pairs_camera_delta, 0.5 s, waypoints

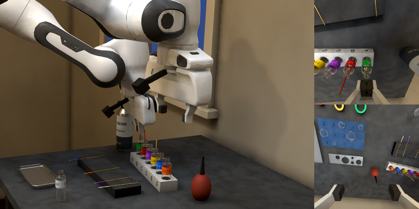R 39 17 1167, -4 97 22, -57 -21 80, 80. L -52 70 1564, 6 96 27, -36 -23 91, 1. Camera 1382, 4 -97 -22

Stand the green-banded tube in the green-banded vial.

R: position x=+0 y=+0 z=+0 | L: position x=+0 y=+4 z=+1 rotation rx=+0.0 ry=+0.0 rz=-0.2 grip=+21
